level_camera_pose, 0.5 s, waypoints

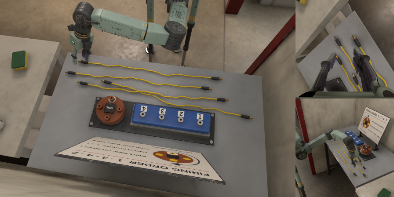R -340 822 543, -34 92 -19, 64 37 67, 49. Base. Camera 922, -2 93 38, 100 2 0
R415705386466592481564537567049 B500500500

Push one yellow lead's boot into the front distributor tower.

R403708375465589469487528595033
